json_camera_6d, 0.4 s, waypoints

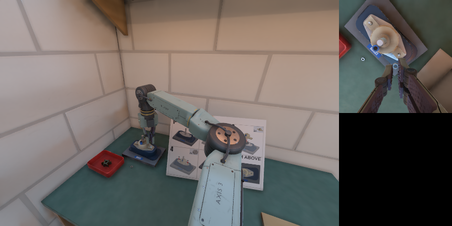R -101 136 666, 0 90 43, 91 -18 38, 9. Base. Camera 545, 0 -90 -44
{"arm": {"position": [-0.101, 0.136, 0.666], "rotation": [-0.420, -0.396, 0.817, 0.907, -0.178, 0.380], "gripper": 0.009}, "base": [0.000, 0.000, 0.000]}

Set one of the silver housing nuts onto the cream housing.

{"arm": {"position": [-0.098, 0.147, 0.685], "rotation": [-0.420, -0.401, 0.814, 0.907, -0.186, 0.377], "gripper": 0.006}, "base": [0.000, 0.000, 0.000]}
